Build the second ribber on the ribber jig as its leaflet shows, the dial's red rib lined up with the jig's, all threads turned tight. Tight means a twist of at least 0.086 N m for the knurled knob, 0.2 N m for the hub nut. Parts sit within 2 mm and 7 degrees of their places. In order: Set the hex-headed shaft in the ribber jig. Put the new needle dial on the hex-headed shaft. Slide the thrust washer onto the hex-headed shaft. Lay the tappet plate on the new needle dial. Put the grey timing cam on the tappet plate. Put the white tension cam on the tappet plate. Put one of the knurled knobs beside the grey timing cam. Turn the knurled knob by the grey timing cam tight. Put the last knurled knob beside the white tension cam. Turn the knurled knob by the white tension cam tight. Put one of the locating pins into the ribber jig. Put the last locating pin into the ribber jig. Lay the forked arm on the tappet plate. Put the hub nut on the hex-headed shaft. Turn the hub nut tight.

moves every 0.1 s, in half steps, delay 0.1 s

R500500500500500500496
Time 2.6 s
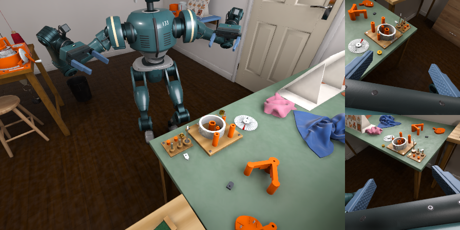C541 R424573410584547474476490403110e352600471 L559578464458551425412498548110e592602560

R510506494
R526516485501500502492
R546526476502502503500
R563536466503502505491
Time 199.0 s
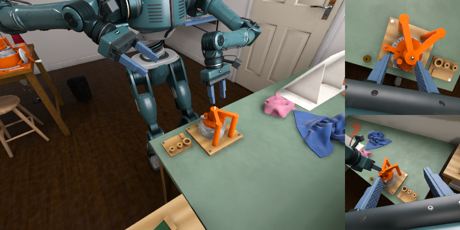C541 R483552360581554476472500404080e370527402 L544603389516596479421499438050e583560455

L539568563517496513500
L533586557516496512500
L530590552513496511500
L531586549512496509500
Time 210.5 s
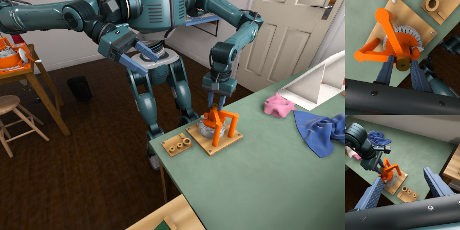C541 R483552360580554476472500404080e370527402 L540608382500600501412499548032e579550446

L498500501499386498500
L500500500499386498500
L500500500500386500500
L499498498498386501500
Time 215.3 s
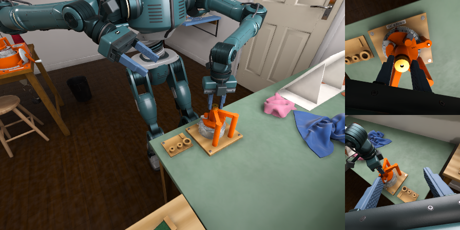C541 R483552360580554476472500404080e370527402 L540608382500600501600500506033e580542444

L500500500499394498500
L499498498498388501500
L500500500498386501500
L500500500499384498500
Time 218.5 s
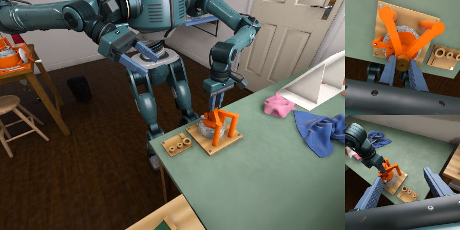C541 R483552360580554476472500404080e370527402 L539608382499600500411499455025e578553446

L503502501502614499500
L503502501502614499500e501492497
L501502502500614500500
L500502500500612500500
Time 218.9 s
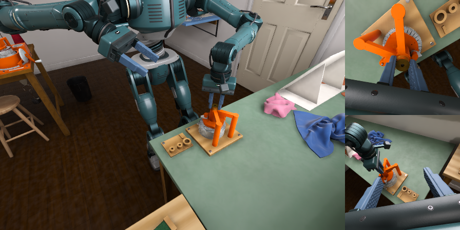C541 R483552360580554476472500404080e370527402 L539608382499600501408499539025e578550445

L500502500502614499500
L500502500502614499500
L501502502500614500500
L503502501500616500500
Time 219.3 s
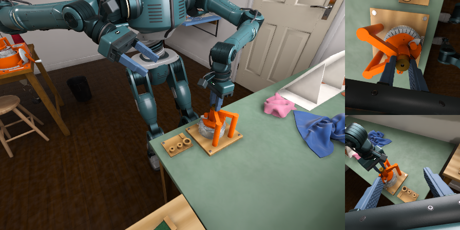C541 R483552360580554476472500404080e370527402 L539608382500600501468499595025e579547445

L503502501502614499500
L500502500502614499500
L500502500502614499500
L501502502503614501500
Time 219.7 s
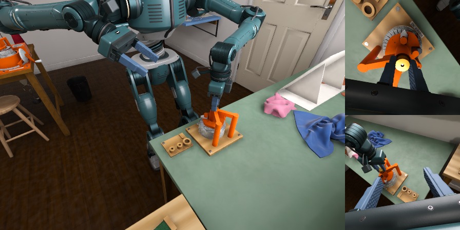C541 R483552360581554476472500404080e370527402 L539608382500600500551500586025e580545444

L501502502503614501500
L501502502502612499500
L501502502502578499500
L501502502502530499500
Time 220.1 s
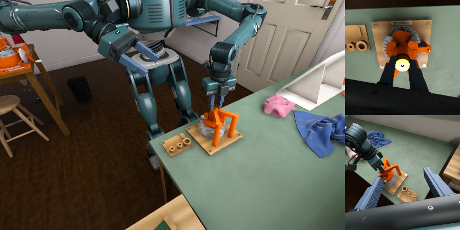C541 R483552360580554476472500404080e370527402 L539608382500600500598500519025e580543444

hold
hold
L501502502502500499510
L501502502502500499508
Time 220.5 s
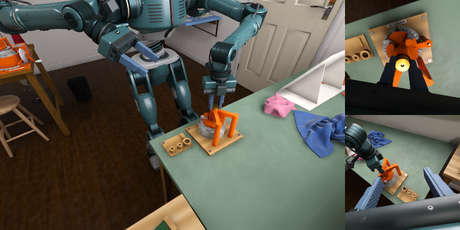C541 R483552360580554476472500404080e370527402 L539608382500600500600500506025e580542444

L500502500
L499500498
L499500498500482500500
L500498500500438500500
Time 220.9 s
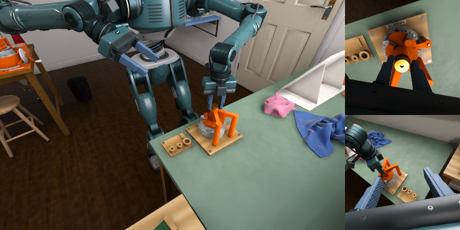C541 R483552360580554476472500404080e370527402 L540608382500600501600500506033e580542444

L500498500500402500500
L500500500499390498500
L499500498497386499500e499516503
L499500498497384499500
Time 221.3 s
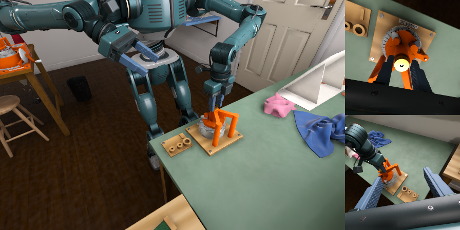C541 R483552360580554476472500404080e370527402 L540608382501600501571499570033e579544444

L500500500500384500500
L500498500500386500500
L500500500499388498500
L500500500499386498500
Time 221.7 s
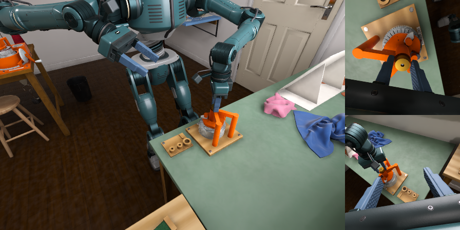C541 R483552360580554476472500404080e370527402 L540608382500600501492499600033e579546445

L500500500498386501500
L500500500498388501500
L500500500499386498500
L500500500499386498500
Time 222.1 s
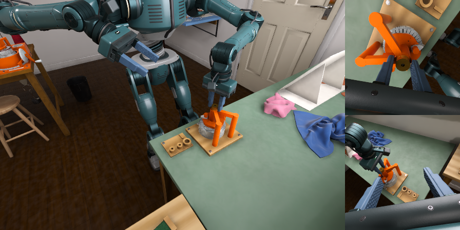C541 R483552360580554476472500404080e370527402 L540608382500600501420499560033e579549445

L499500498500386500500
L500500500500388500500e493522504
L498500501499388498500
L499500498499386498500
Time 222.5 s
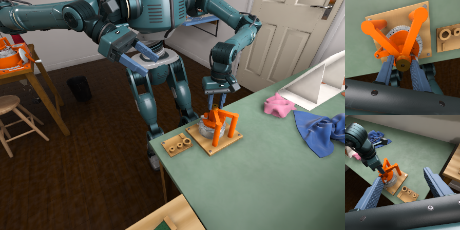C541 R483552360580554476472500404080e370527402 L540608382500600501402500479033e578552446

L499500498500386500500
L500500500498386501500
L500500500499384498500
L500500500499386498500
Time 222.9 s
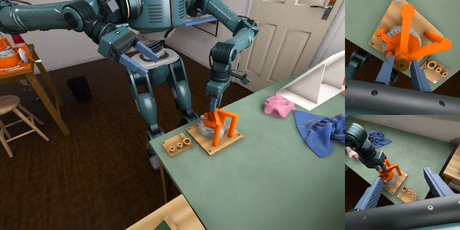C541 R483552360580554476472500404080e370527402 L540608382499600501452500412033e577556447

L499500498500404500483
L500500500500448500500
L500500500500484500500
hold
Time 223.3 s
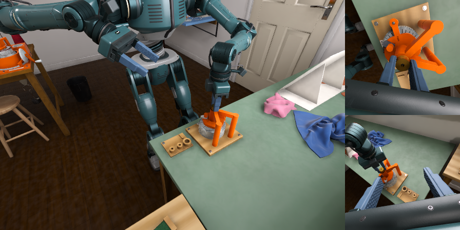C541 R483552360580554476472500404080e370527402 L539608382500600501506501400025e575559447

L500500500500518500500
L500502500500562500500
L500502500500600500500
L501502502502612499500
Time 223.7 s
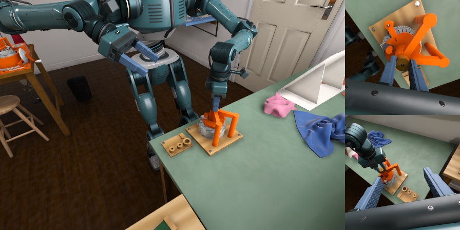C541 R483552360580554476472500404080e370527402 L539608382500600500476500403025e576558447

L501502502502614499500
L501502502502614499500
L501502502502614499500
L503502501502616499500
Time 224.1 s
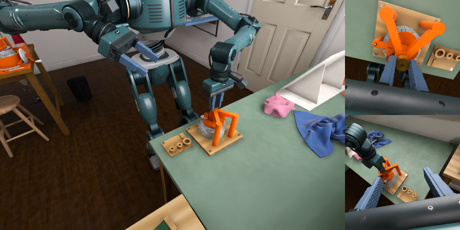C541 R483552360580554476472500404080e370527402 L539608382500600500411500454025e578554446

L503502501502614499500
L503502501502616499500
L503502501502614499500e501492497
L502502499502612499500
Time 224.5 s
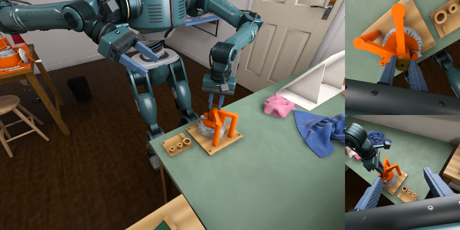C541 R483552360580554476472500404080e370527402 L539608382499600501408499538025e579550446

L500502500502614499500
L500502500500614500500
L501504502500614500500
L501504502500616500500
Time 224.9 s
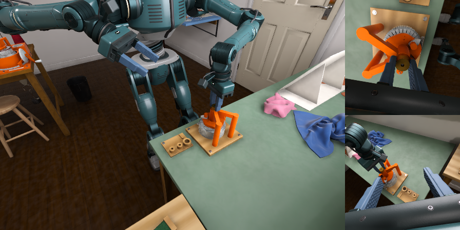C541 R483552360580554476472500404080e370527402 L539608382500600501467499595025e579548445

L500504500502614499500
L500504500502616499500
L501504502503616501500
L501504502503614501500
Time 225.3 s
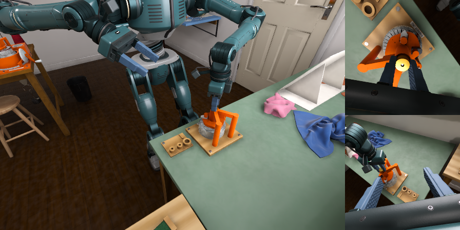C541 R483552360581554476472500404080e370527402 L539608382500600500551500586025e579545444

L501504502502612499500
L501504502502614499500
L501504502502598499500
L501504502502554499500
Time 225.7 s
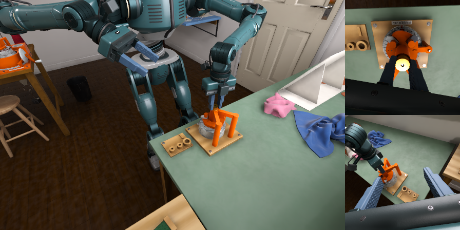C541 R483552360580554476472500404080e370527402 L539608382500600500598500520025e580543444

L501504502502516499500
hold
hold
L500500500500500500500
hold
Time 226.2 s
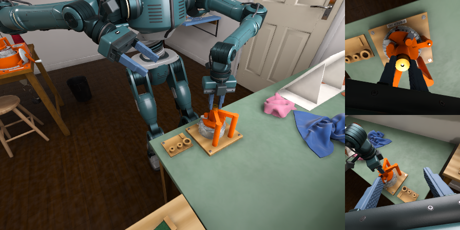C541 R483552360580554476472500404080e370527402 L539608382500600500600500505025e580542444

hold
hold
L500500500500500500510
L500500500500500500508
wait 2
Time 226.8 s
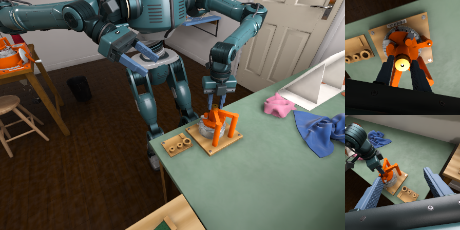C541 R483552360580554476472500404080e370527402 L539608382500600500600500505033e580542444

L500500500502488499500
L500502500502446499500
L501504502500406500500
L501502502500390500500
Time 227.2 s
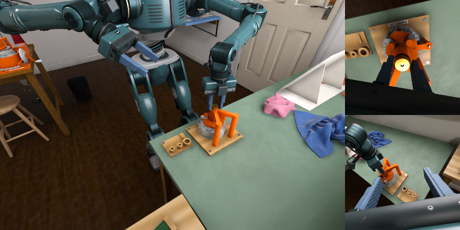C541 R483552360580554476472500404080e370527402 L539608382500600500599500514033e580543444

L500500500500386500500
L499500498499386498500
L500500500499386498500
L500500500500386500500
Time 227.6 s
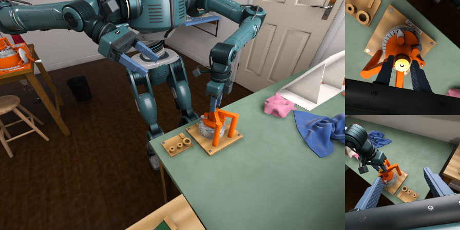C541 R483552360580554476472500404080e370527402 L539609382500600501548499588033e579544444

L500500500500386500500
L499500498499386498500
L500500500499384498500
L500500500497384499500
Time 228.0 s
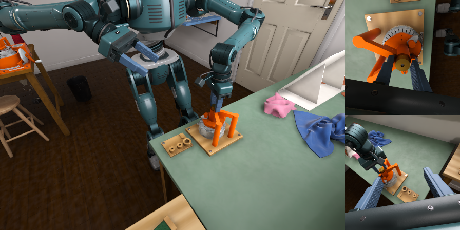C541 R483552360580554476472500404080e370527402 L540609382500600501466499594033e579546444

L500500500497384499500
L500498500500386500500
L500498500500386500500
L500500500500388500500
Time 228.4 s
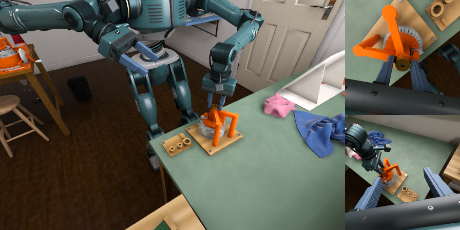C541 R483552360580554476472500404080e370527402 L540608382500600501406499535033e579549445

L499500498499386498500
L499500498499386498500
L498500501500388500500e494522506
L500500500500388500500
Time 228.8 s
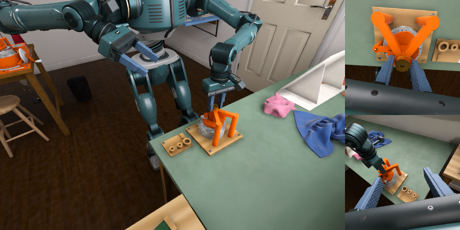C541 R483552360580554476472500404080e370527402 L539608382500600501412500452033e578552446

L500500500499386498500
L499500498499384498500
L500500500500396500483
L500500500500438500500
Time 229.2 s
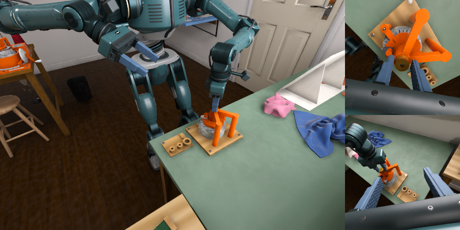C541 R483552360580554476472500404080e370527402 L540608382500600501468501405033e577556447

hold
hold
L500502500500512500500
L500502500500552500500
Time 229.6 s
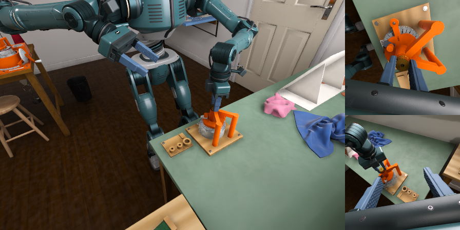C541 R483552360580554476472500404080e370527402 L539608382500600501506501400025e576557447

L500502500500592500500
L500502500500612500500
L501502502501614502500
L501502502501614502500
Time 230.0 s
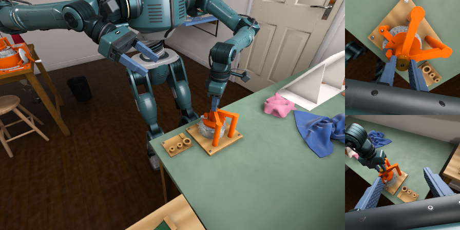C541 R483552360580554476472500404080e370527402 L539608382500600501450500414025e577554446

L501502502502612499500
L500502500502614499500
L501502502502616499500
L501502502502612499500
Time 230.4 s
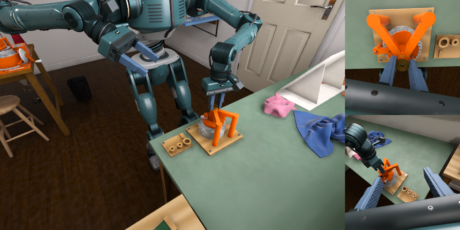C541 R483552360580554476472500404080e370527402 L539608382499600501402500481025e578551446

L501502502502614499500
L503504501502616499500
L503504501500614500500
L503504501500612500500
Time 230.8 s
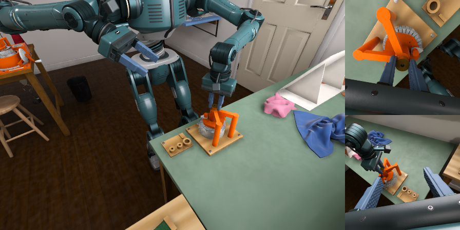C541 R483552360580554476472500404080e370527402 L539608382500600501422499562025e579547445

L502504499502616499500
L502504499502616499500
L501504502502614499500e500500500
L501504502502614499500
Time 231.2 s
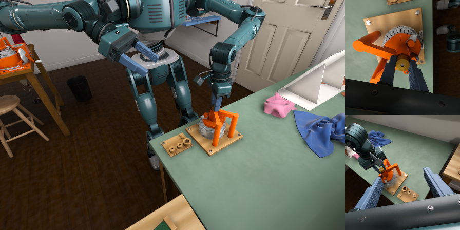C541 R483552360581554476472500404080e370527402 L539608382500600501495499600025e579545444

L501504502503614501500
L503504501503614501500
L501504502503614501500
L501504502502614499500
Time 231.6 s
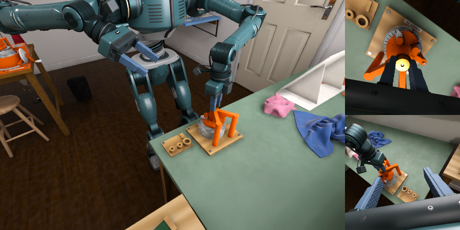C541 R483552360580554476472500404080e370527402 L539608382500600500572500569025e580544444

L501504502502604499500
L503504501502562499500
L503504501502522499500
hold
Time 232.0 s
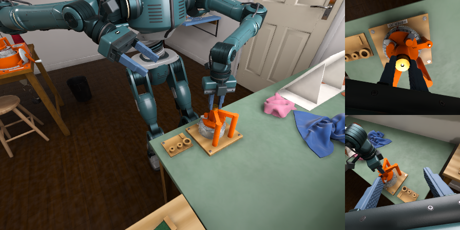C541 R483552360580554476472500404080e370527402 L539608382500600500600500507025e580542444

hold
L500500500500500500500
hold
hold
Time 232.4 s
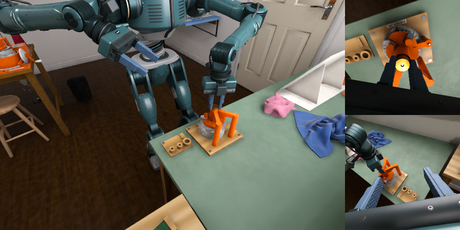C541 R483552360580554476472500404080e370527402 L539608382500600500600500505025e580542444

hold
L500500500500500500510
L500500500500500500508
hold
hold
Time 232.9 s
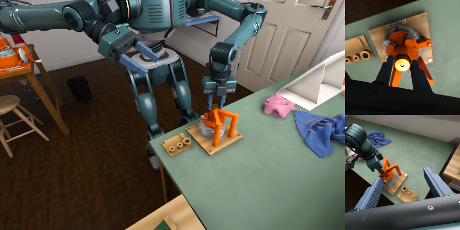C541 R483552360580554476472500404080e370527402 L539608382500600500600500505033e580542444

L500500500500494500500
L500502500502456499500
L501504502502412499500
L500502500499390498500
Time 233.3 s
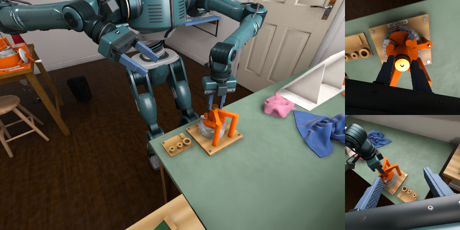C541 R483552360580554476472500404080e370527402 L539608382500600501598500518033e580542444

L500500500499386498500
L500500500500386500500
L500500500500386500500
L500500500499386498500
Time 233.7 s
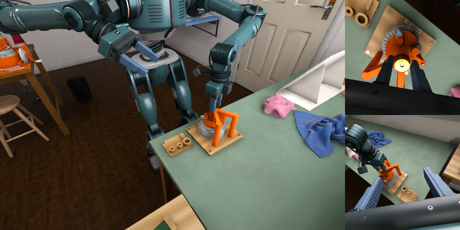C541 R483552360580554476472500404080e370527402 L539609382500600501552499585033e579544444

L500500500499386498500
L500500500497386499500
L500500500497386499500
L500500500500386500500
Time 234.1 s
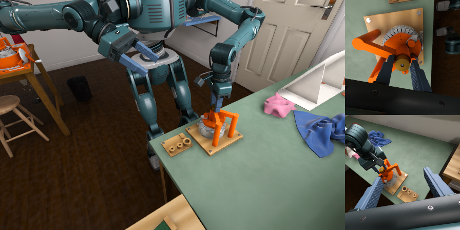C541 R483552360580554476472500404080e370527402 L540609382500600501469499595033e579546445

L499500498500384500500
L499500498499384498500
L500500500499388498500
L500500500500388500500
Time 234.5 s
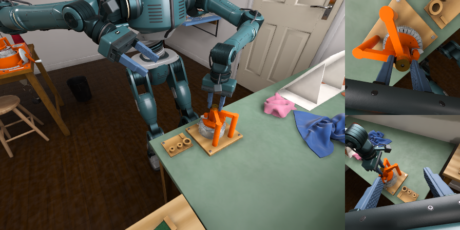C541 R483552360580554476472500404080e370527402 L539609382500600501408500539033e579548445

L500500500498386501500
L500498500497386499500
L500500500499384498500
L500500500500386500500
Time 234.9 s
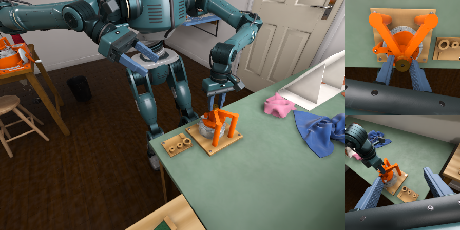C541 R483552360580554476472500404080e370527402 L540609382500600500410500456033e579551446

L499500498500386500500e490524503
L500500500500386500500
L500500500500390500483
L500500500500430500500
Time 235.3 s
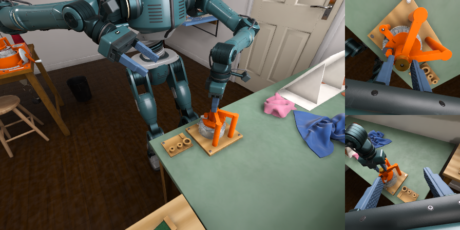C541 R483552360580554476472500404080e370527402 L540609382499600501475501403033e577556447

hold
L500500500500496500500
L500500500500504500500
L500500500500544500500
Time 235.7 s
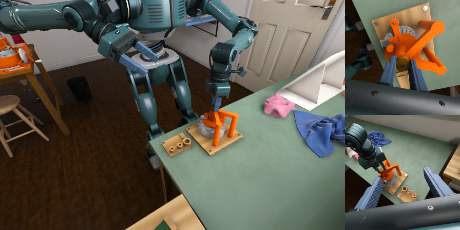C541 R483552360580554476472500404080e370527402 L540609382499600501506501400025e576557447

L500500500500588500500
L500502500500608500500
L500502500500614500500
L500502500502616499500
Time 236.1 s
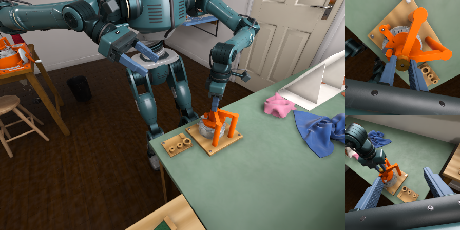C541 R483552360580554476472500404080e370527402 L539609382499600501454500411024e577555446

L501502502502614499500
L501502502500614500500
L501502502500614500500
L501502502502614499500
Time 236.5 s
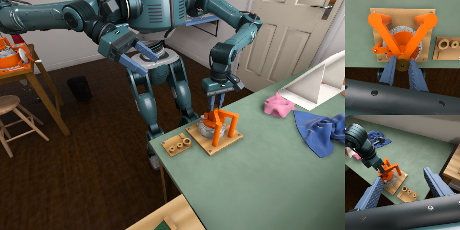C541 R483552360580554476472500404080e370527402 L539609382499600500403500477024e579551446

L501502502502616499500
L503502501502614499500
L503502501502612499500
L503502501502612499500
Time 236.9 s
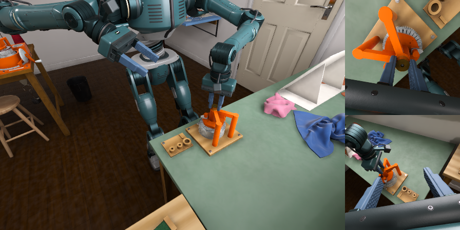C541 R483552360580554476472500404080e370527402 L539609382500600501413499550024e579548445

L501502502502614499500
L500502500500616500500
L500502500501614502500
L500502500503614501500
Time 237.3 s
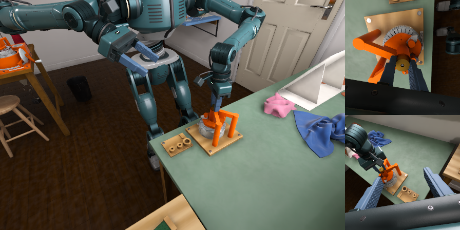C541 R483552360580554476472500404080e370527402 L539609382500600500491500600024e579545444

L501502502503614501500
L501504502503614501500
L501504502503614501500
L501504502502614499500
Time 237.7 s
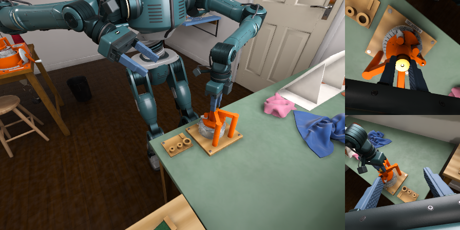C541 R483552360580554476472500404080e370527402 L539609382500600500561500579024e580543444

L501504502502608499500
L501504502502570499500
L501504502502528499500
hold
